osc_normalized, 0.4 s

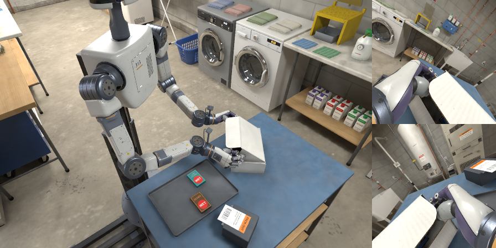R 570 8 917, 70 61 -38, 68 -73 7, 3, tips 22 38 124, 26 58 128, 4 53 124, -12 56 120, -23 49 109. L 512 226 919, 93 -12 -35, -15 -99 -6, 0, tips 19 -40 124, 22 -56 125, 4 -52 125, -12 -53 120, -23 -50 108. Base. Camera 651 -788 1860, -30 67 -68, 93 36 -5

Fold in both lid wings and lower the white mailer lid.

[-0.138, -0.187, 0.045, -0.164, -0.014, 0.089, -0.25, -0.034, -0.165, 0.002, -0.020, 0.183, -0.025, 0.000, 0.165, 0.006, 0.000, 0.147, 0.013, -0.013, 0.174, 0.007, -0.019, 0.028, -0.009, 0.058, 0.002, 0.073, 1.00, 0.000, 0.000, 0.000, -0.002, 0.013, -0.008, 0.000, 0.000, 0.000, 0.000, 0.000, 0.000, 0.052, 0.012, -0.006, 0.000, 0.000, 0.000]
